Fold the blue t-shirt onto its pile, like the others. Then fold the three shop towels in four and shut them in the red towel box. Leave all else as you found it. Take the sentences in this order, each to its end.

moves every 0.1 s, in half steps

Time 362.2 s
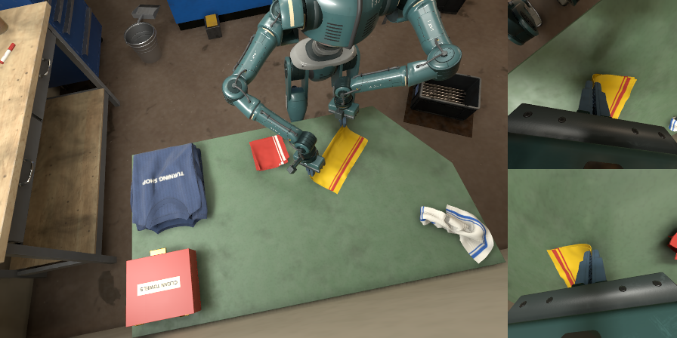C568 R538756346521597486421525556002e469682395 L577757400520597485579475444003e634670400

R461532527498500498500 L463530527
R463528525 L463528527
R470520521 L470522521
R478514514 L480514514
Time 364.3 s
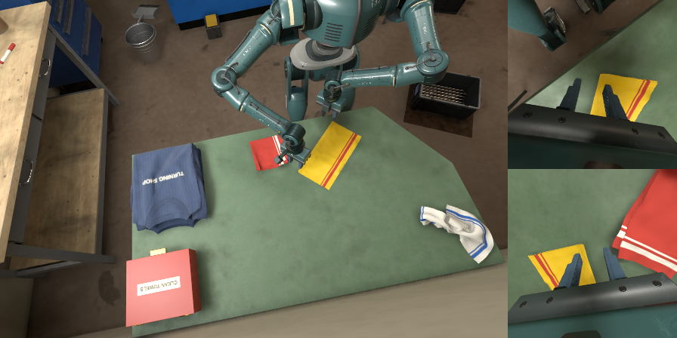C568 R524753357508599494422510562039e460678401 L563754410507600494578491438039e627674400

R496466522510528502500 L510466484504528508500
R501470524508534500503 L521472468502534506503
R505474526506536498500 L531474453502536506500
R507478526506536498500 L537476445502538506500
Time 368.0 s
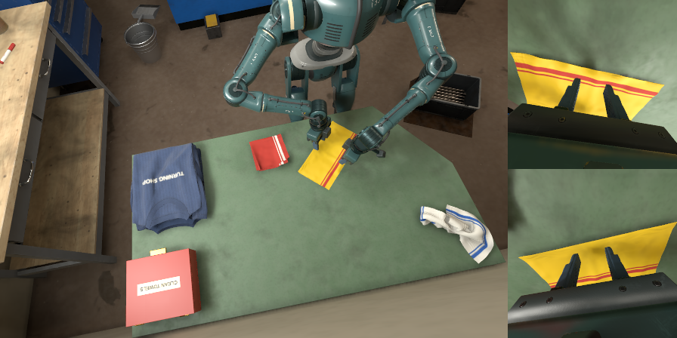C568 R550757379516598489557500582045e469688397 L574758360485598511442500418042e636681402

R500526500 L500526500
R500524500 L500524500
R500520500 L500520500
R500516500 L500516500e494502500
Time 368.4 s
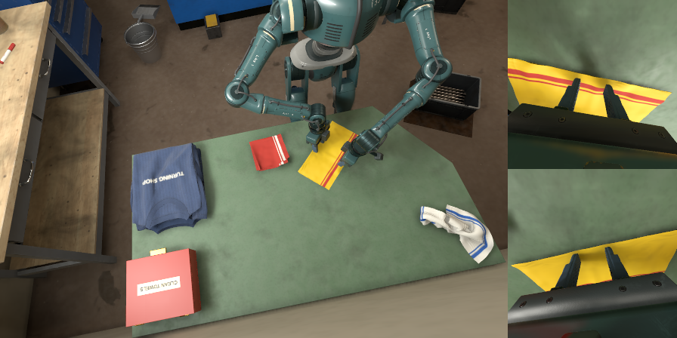C568 R551762379516598489557499582045e470691397 L574763360485598511442500418042e635684402

R500510500498500502497 L500510500
R500504500500500502496 L500504498
R498506500500500500500 L500506500
R498506500500500500503
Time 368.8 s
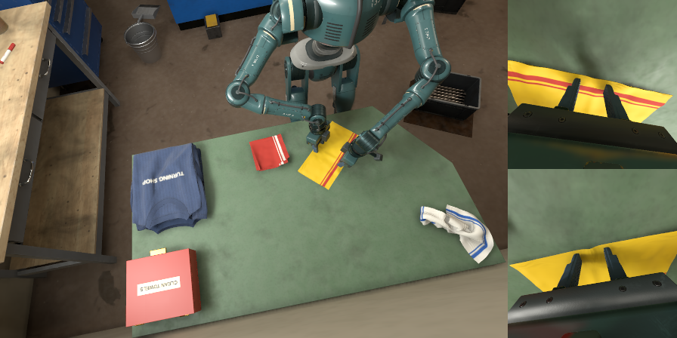C568 R551763379516598489557500582041e470691397 L574764360485598511442500418042e634684402

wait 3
L500504500
hold
hold
R498506500500500500492 L500504500500500500494
hold
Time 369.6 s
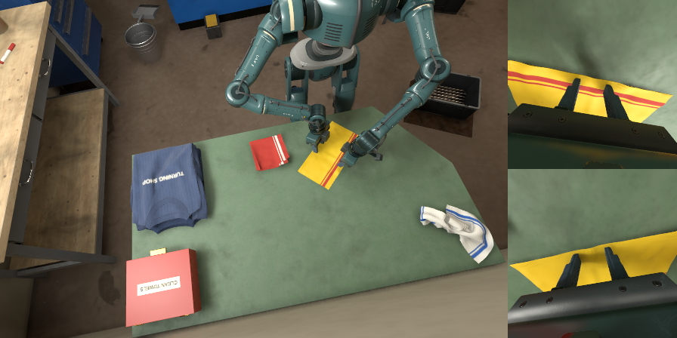C568 R551763379516598489557500582043e470691397 L574764360485598511442500418042e634684402

hold
hold
R498506500500502502495 L500504500502500500494
hold
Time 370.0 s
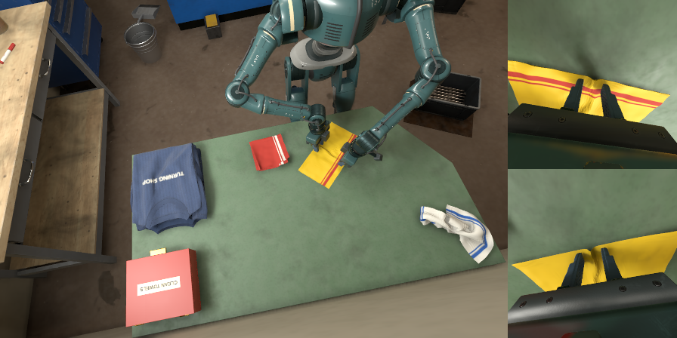C568 R551763379516598489558500582031e470691397 L574764360484598511442500418030e634684402

L500504502500500500500
hold
R498506500500500500493 L502504500500500500494
hold
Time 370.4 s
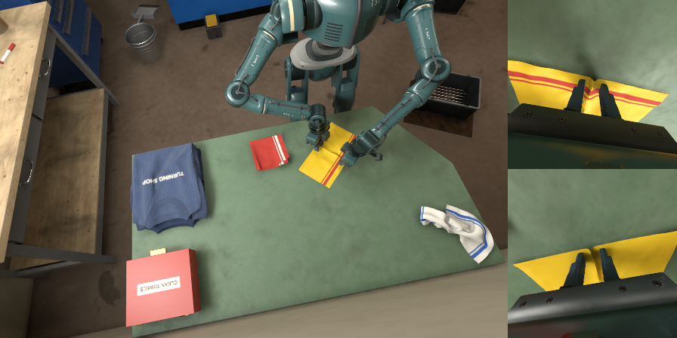C568 R551763379516598489558500582024e470691397 L574764360484598511442500418024e634684402

hold
hold
R498506500500500502493 L500504500500500500493
hold
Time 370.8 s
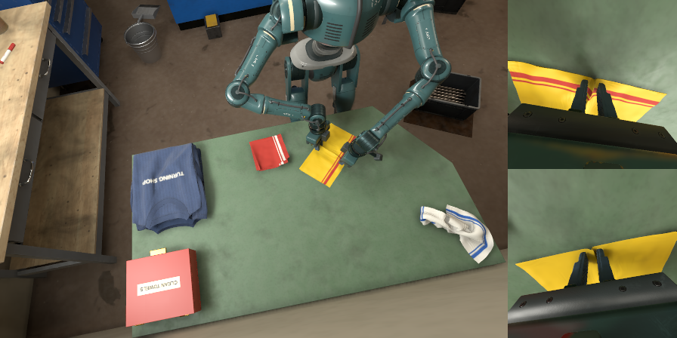C568 R551763379516598489558500582017e470691397 L574764360484598511442499418018e634684402

hold
hold
R498506500500500500494 L502504500502500500494
hold
hold
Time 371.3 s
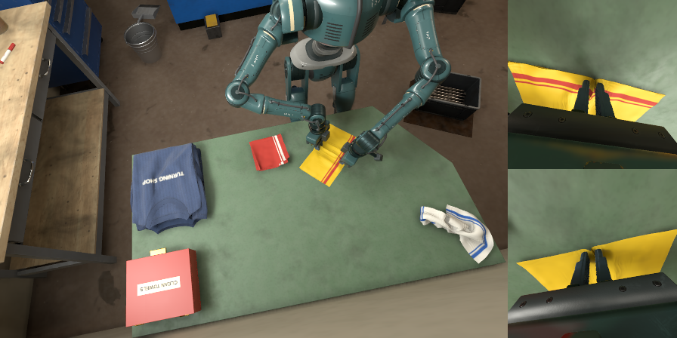C568 R551763379516598488558500582012e470691398 L574764360484598511442500418012e634684402

hold
R498506500502500502494 L500504500500500500494
R498506500502500502494 L500504500500500500494
hold
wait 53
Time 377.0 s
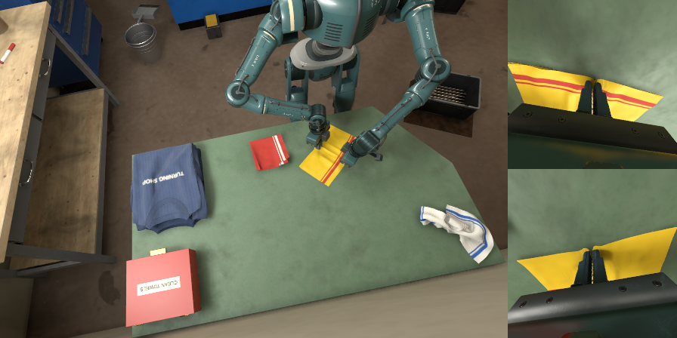C568 R551763379516598489558500582004e470691397 L574764360484598511442500418004e634684402

R498496500e498490496 L502496502
R496484500 L502484502
R498466498500502500500 L502466502500502498500
R500454498 L502452502
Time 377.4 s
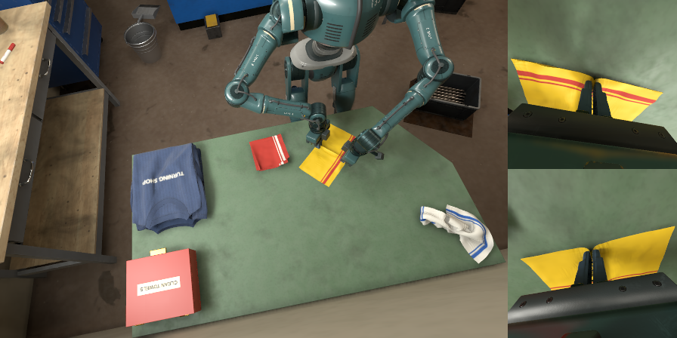C568 R550759379515598489558500581004e469689397 L575760360485598511442500419004e636682402

R500450498500502500500 L500448502500502500500
R500450498 L500448502
R498450498 L502450502e510468496
R498450498 L500448502500498500500e512464498
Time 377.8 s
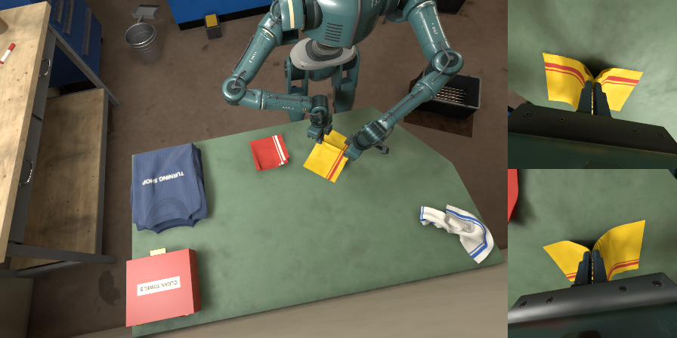C568 R550749379515598489559500581004e468684396 L575750361485598511441500419004e639675401

R498450498500498500500 L500448502
R498448498 L500450502
R500448498500498500500 L500450500500498500500
R500450498 L500450500
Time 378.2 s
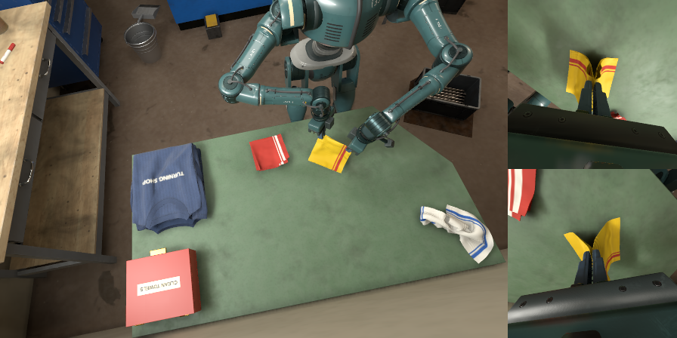C568 R550737378515598489558500582004e467679395 L575737361485598511442500418004e641669401

R498448498500498500500 L498450500500498500500
R498450498e498470496 L498452502
R498460500500498500500 L498462502
R498474500 L500474500502498500500
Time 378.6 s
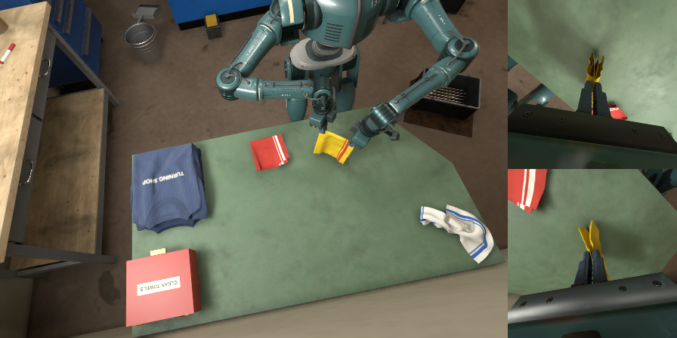C568 R549726378515598489556501583004e466674395 L574727361484598510443500418004e642664401

R500488500 L500488500
L500496498500500500500
hold
R500500498 L500500500
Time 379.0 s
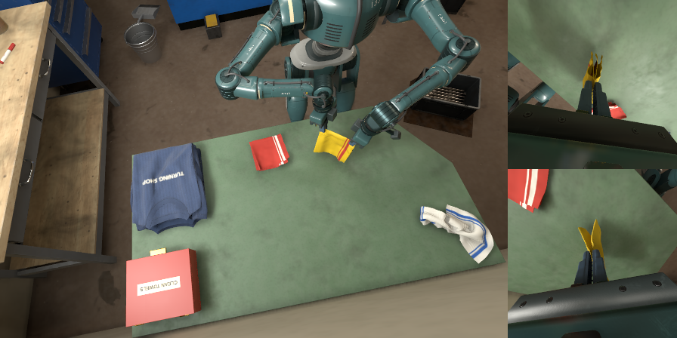C568 R549724378515598489556501583004e466673395 L574725361484598511444500417004e642663401

hold
R500500500 L500500500
Le496492498
hold
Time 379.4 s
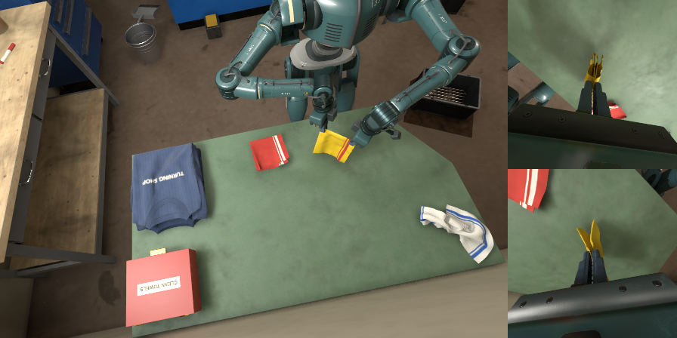C568 R549724378515598489556501583004e466673395 L574725361484598511444500417004e642663401

hold
hold
hold
hold
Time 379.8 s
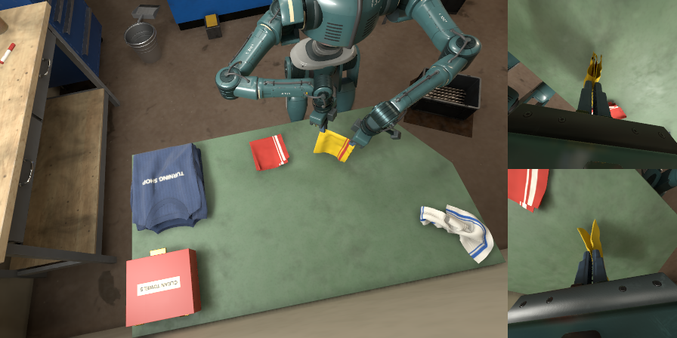C568 R549724378515598489556500583004e466673395 L574725361484598511444500417004e641662401

hold
hold
hold
hold
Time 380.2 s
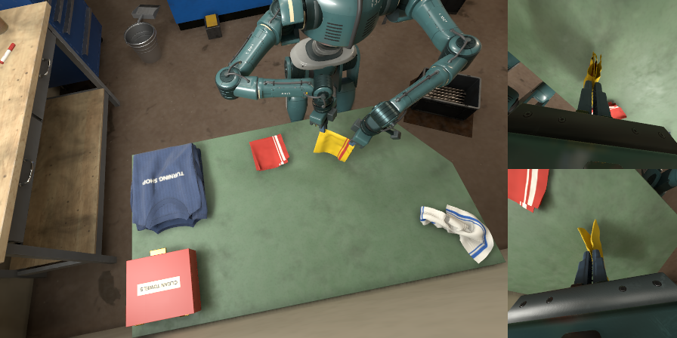C568 R549724378515598489556500583004e466673395 L574725361484598511444500417004e641662401

hold
hold
hold
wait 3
R504500484498494500500 L508500490498494500500
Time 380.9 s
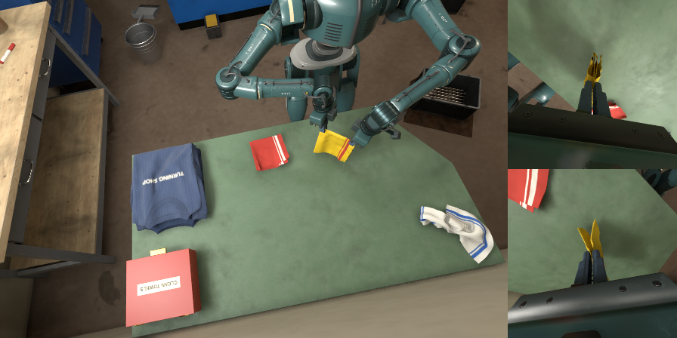C568 R549724378515598489556501583004e466673395 L574725361484598511444500417004e641662401

R507498466496488500500 L515498476496488502500
R513496444494482502500 L523496459492482504500
R518496426490478504500 L529496449490478504500
R520498418490474504500 L531498443490474504500
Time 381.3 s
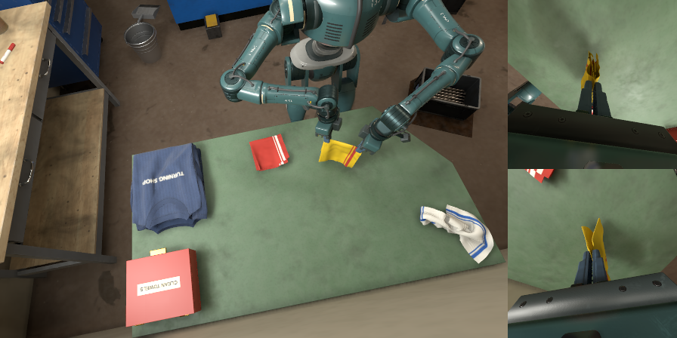C568 R552724366516598486545505589004e470673392 L579725353481598504455495411004e644663401

R518498418490474504500 L529498443490474504500
R518498420488474504500 L527496443490474504500
R518498420488474504500 L525496443488474504500e502498500
R516498418488474504500 L525498443488474504500e500496500
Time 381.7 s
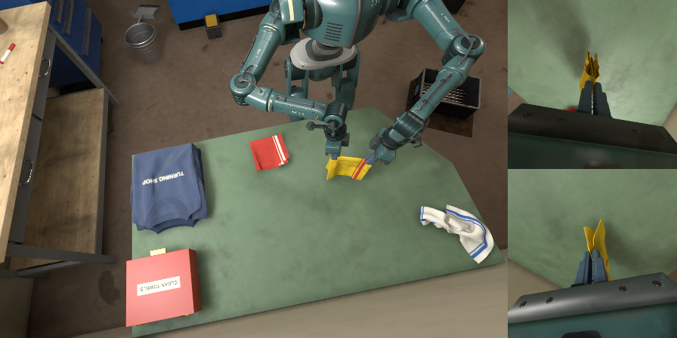C568 R556723346516597482524514596004e478672387 L586724339478597490476485404004e645663402

R516498418486474504500 L523500441488474504500e494500498
R516500418484476502500 L519500442486476502500e490498498
R518500416482476500500 L519498442482476500500e490496496
R518500418482476500500 L519496442482476500500e490500498
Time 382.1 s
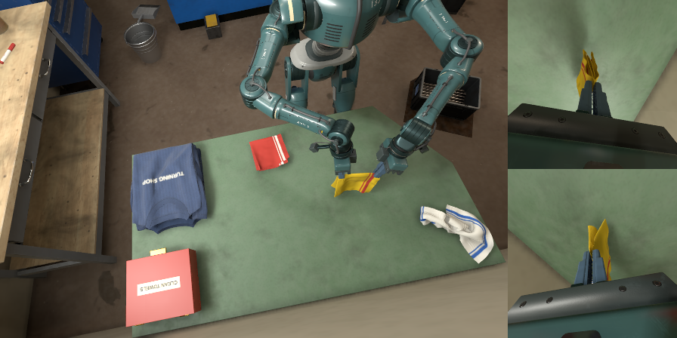C568 R560723330518595475507524597004e486673384 L590724328480595478492476403004e643663401

R518500418482476500500 L521500442482476500500
R516502418482476500500 L519502442482474498500
R516502420482476500500 L515500444482476498500
R513502438486482500500e534498495 L511500456486482500500
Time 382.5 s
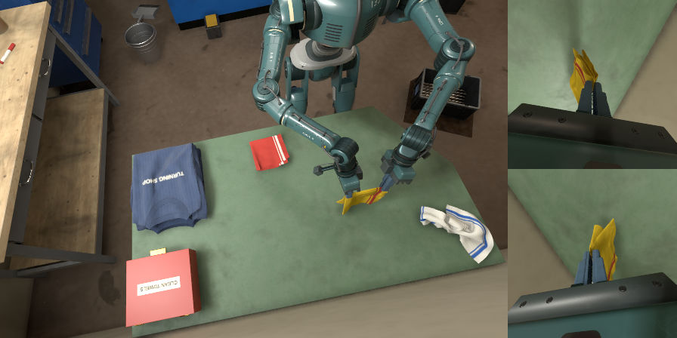C568 R564723310524591466488537592004e496674381 L594724314486591461511462408004e639664400

R507502458490488500500 L509500470490488500500
R504500478494494500500 L504500486494492500500
L502500496
R498500498 L502500500500500500500
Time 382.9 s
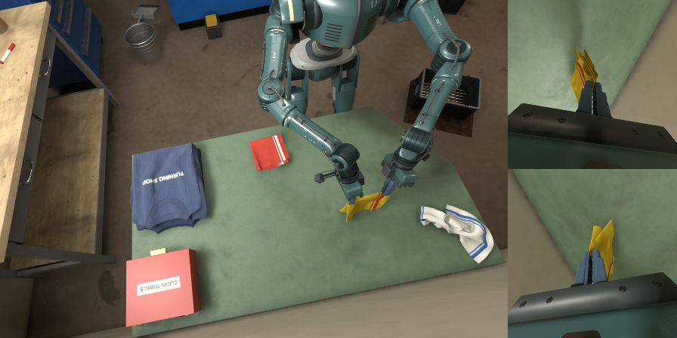C568 R565723306526590464484540590004e500673381 L595724311488590457516459410004e637665400

hold
hold
hold
hold
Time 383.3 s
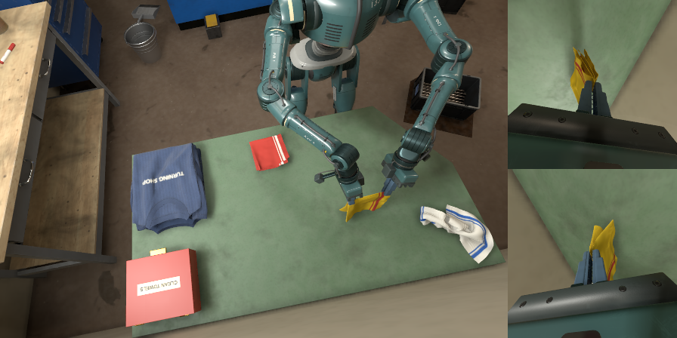C568 R565723306526590464484540590004e500673381 L595724311488590457516459410004e637665400

hold
B500498500
B500494500
R498500500 B500489500
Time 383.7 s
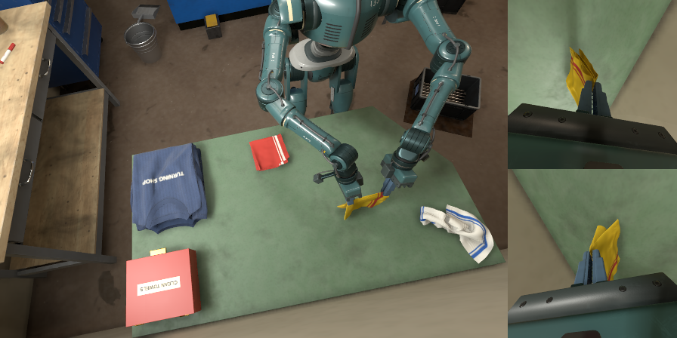C568 R564723305526590464484540590004e499673380 L594724311488590457516459410004e636665400

B500485500
B500482500
B500478500
B500474500
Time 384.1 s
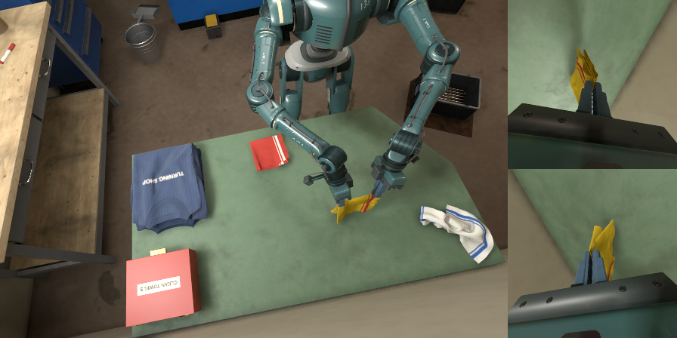C568 R555723304526590464484540590004e491673379 L585724309488590457516459410004e628665398

B500471500
B500469500
B500467500
B500465500
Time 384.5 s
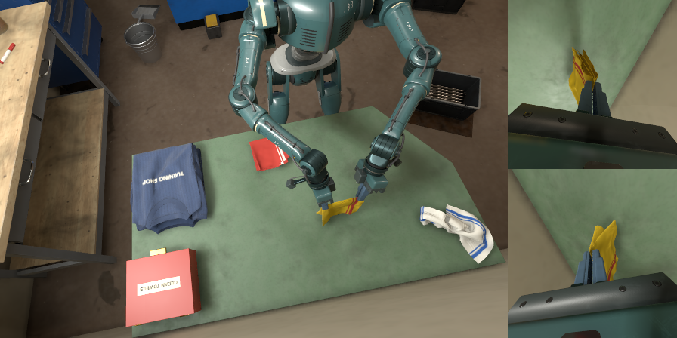C568 R541723301526590464485540590004e478673377 L571724307488590457516459410004e615665396

B499464500
B499463499
B500463499
B500463500
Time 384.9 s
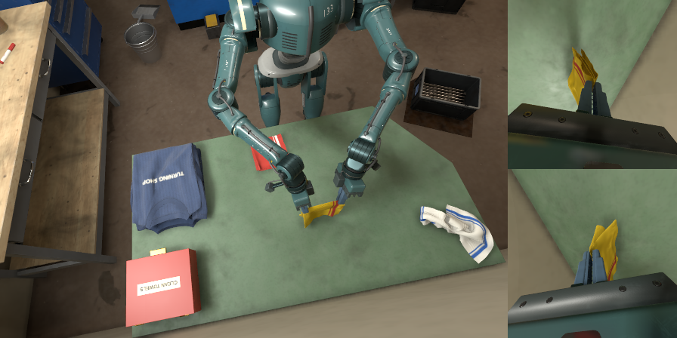C568 R526723299526590464485541590004e461673374 L556724304488590457515459410004e598665393

B500464500
B500465500
B500466500
B500468500
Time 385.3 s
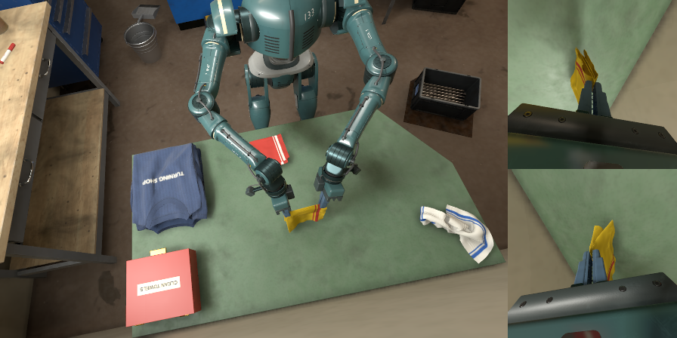C568 R509723296526590464485540590004e446673371 L539724301488590457515459410004e583665391

B500471500
B500474500
B500477500
B500481500
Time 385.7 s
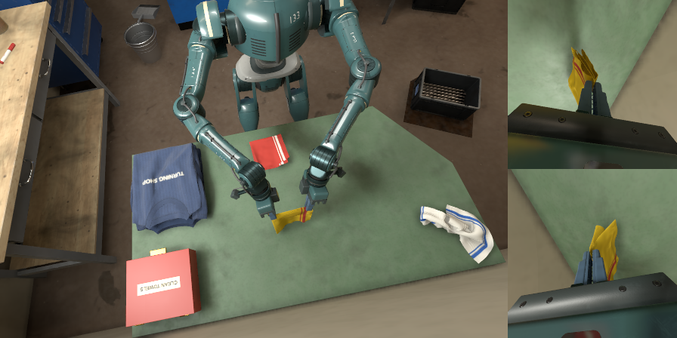C568 R499723294526590464485540590004e434673369 L529724300488590457515459410004e571665389

B500485500
B500489500
B500493500
hold
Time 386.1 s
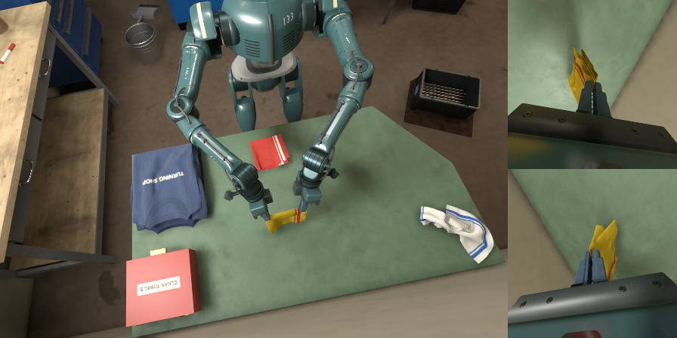C568 R494723293526590464485540590004e429673368 L524724299488590457515459410004e566665388

hold
hold
R500500500 L500500500
hold
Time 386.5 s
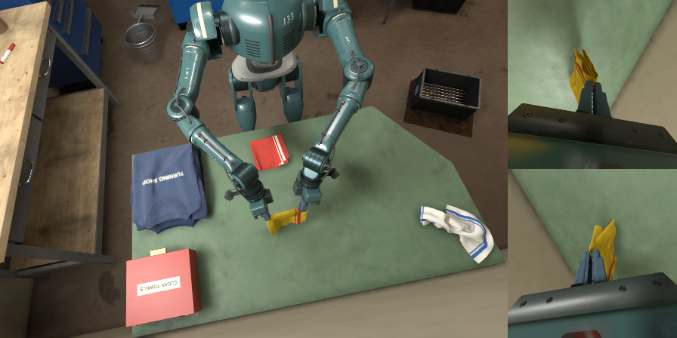C568 R494723293526590464485540590004e429673368 L524724299488590457515459410004e566665388

hold
hold
R500506488498500500500 L502506488498500500500
R501516476496500500500 L501516474496500500500
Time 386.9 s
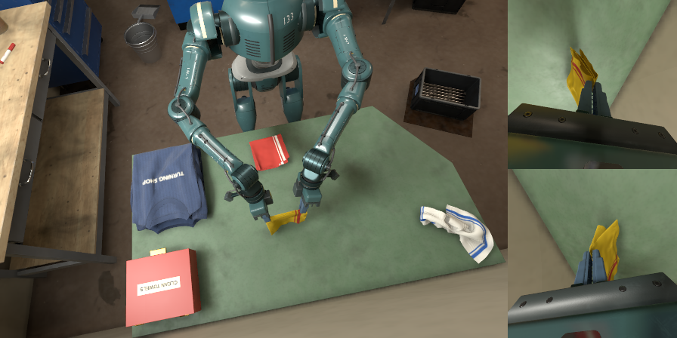C568 R494724292526589463485541590004e430674368 L524725297487589456515458410004e565666388

R501526468494500500500 L499526466494500498500
R499530472494500500500 L499530468494500498500
R498530492 L498528490
R496528516500500500500 L498526516500500500500
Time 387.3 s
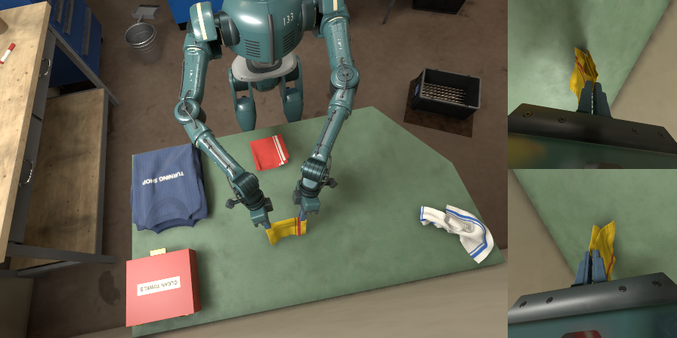C568 R494730287526588461485544589004e434677368 L524731293488588454515456411004e557671387

R493524540502500500500 L497526540504500500500
R491524556504500500500 L491526556506500500500
R489526558506500502500 L491526560506500502500e552488507
R491528554508500502500 L493528554506500502500
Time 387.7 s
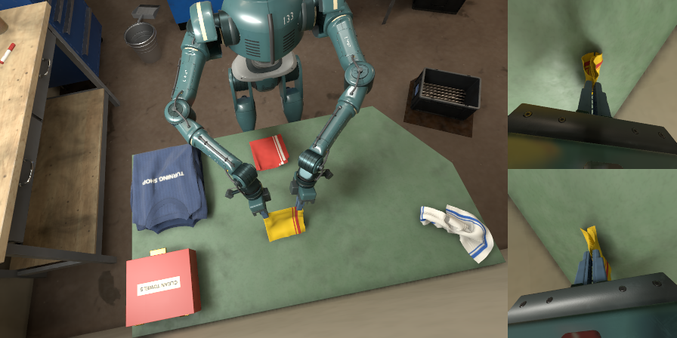C568 R492736300525590464485541590004e425679370 L522737305487590457515459410004e568670388

R491532550508500502500 L493532550508500502500
R491534546508500502500 L491536548508500500500
R491534544508500500500 L493536546508500500500
R493536544508500500500 L493536546508500502500
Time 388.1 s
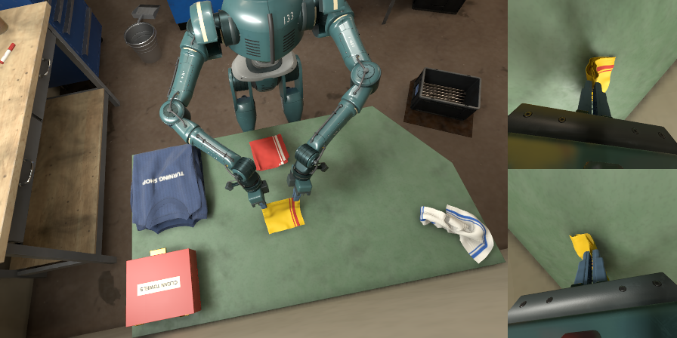C568 R490744310525592469485535592004e419683373 L520745315487592463515465408004e574671390

R493536544506500502500e482510506 L495536546508500502500
R493536546506500502500e480506506 L495536544508500500500e512506506
R491534544506500502500 L493536546506500500500
R491534546506500502500 L493534546506500502500
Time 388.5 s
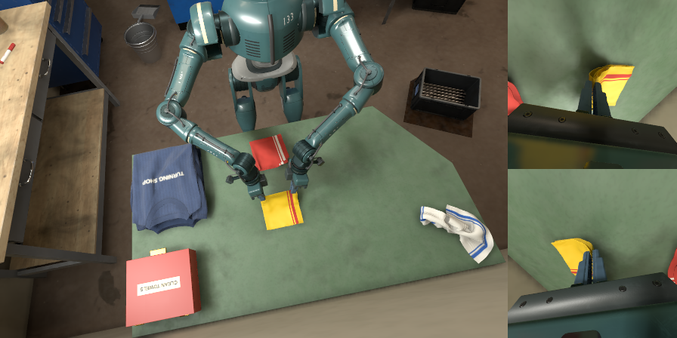C568 R489752320524593473484531594004e415685375 L519753325486593467515469406004e577673391

R491534546506500500500 L493536546506498502500
R491534544506500500500 L493534544504498500500
R491530540504500502500 L493530542504500500500
R493526538504500502500 L495526538504500500500
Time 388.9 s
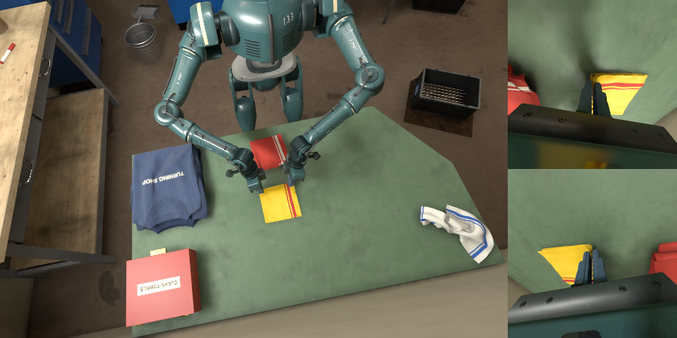C568 R487759330523594477484527595004e411688377 L517760335485594470516472405004e579676392

R497518528 L497518528504500500500
R496512518 L498512518
R498506508
L500502504
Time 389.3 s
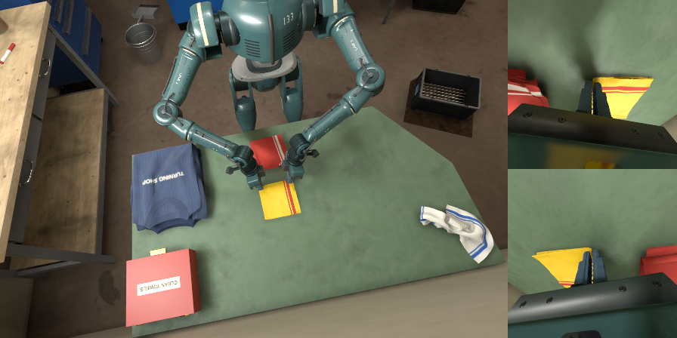C568 R487761333523595477484527595004e409689378 L516762338485595471516474405004e580678392

R500500500
hold
R498500500502500500503 L500500500502500500503
R498500502
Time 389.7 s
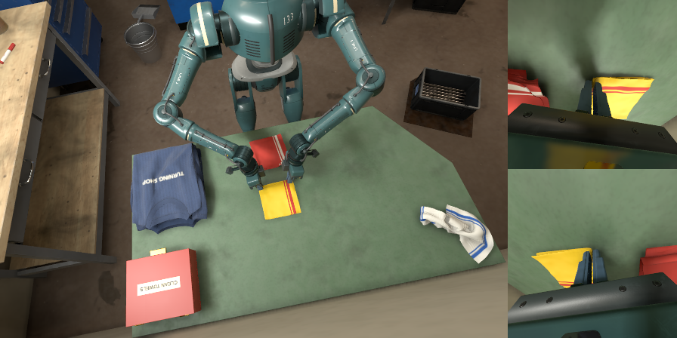C568 R487761333523595478484526595005e409689378 L517762338485595472516474405005e580678392

R500500502502500500510 L500500504502500500509
R500500506 L498500508502500500500
R500498508504500502511 L498500508502500502511e500490498
R498498510 L498498508504500502500e502492500
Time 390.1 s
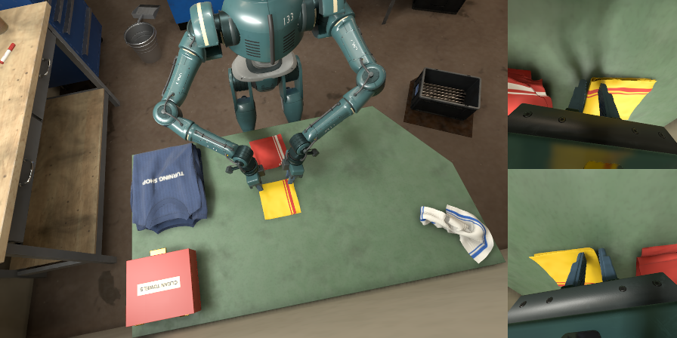C568 R486761335522595480484524596024e409689378 L516762340485595473516476404024e580677392

R498498510504500500511 L498498508504500500511
R498500510504500500500 L498498510504500500500
R500496508504500500505 L498494510504500500505
R498478508506500502500 L500478510508500500500
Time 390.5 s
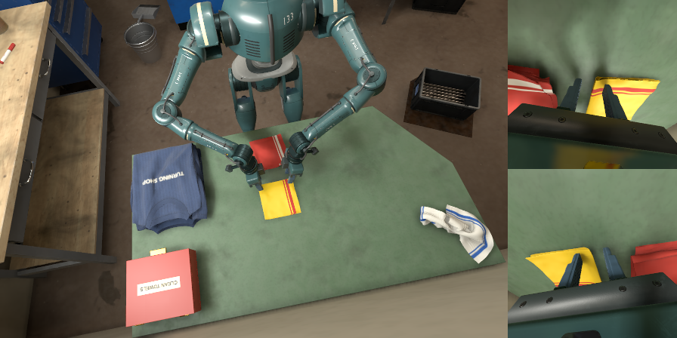C568 R486761337522596483484521596038e409689379 L516761342485596476516479404038e581676392

R494460508510500504500 L502462510510500500500
R492446506510500506500 L508448508510500498500
R492440500508500508500 L512440504510500496500
R494442490506500508500e506464488 L516442496508500494500
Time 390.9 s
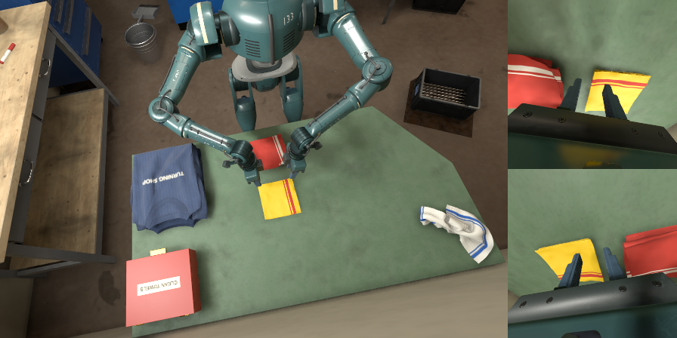C568 R484748337518598489483514598038e408684377 L518749343487598484516486402038e583671393

R498448480504502508500 L520448486506500494503
R499452470502502508500 L523452473506498494500
R501454460502500508500 L527454463506498492500
R503458450502500510500 L533458455506500492500
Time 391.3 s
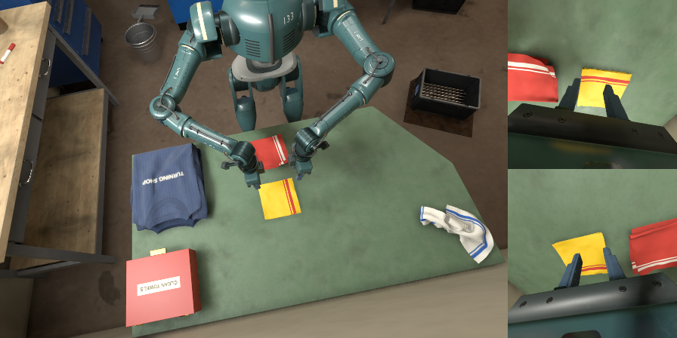C568 R484737330511599491483510598038e412677374 L524738337492599488516490402041e582665392

R505464444502502508500 L533462449504500494500
R507472452502502506500 L529472455504498494500
R505482464500500504500 L521482466e478486492
R502492482 L510490482500500498500e488488496
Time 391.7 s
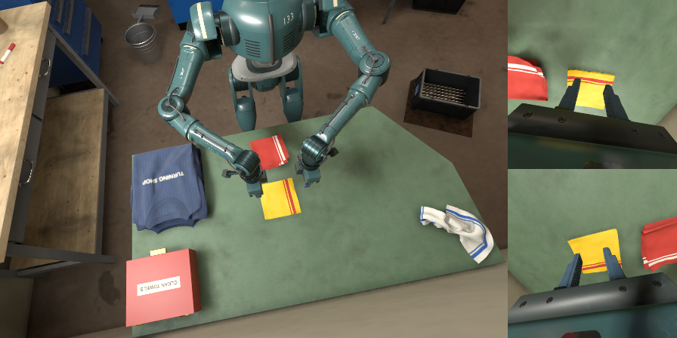C568 R485732321507599493483508598038e421674370 L529733328496599491517492402041e578663390

hold
hold
hold
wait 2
L500502500
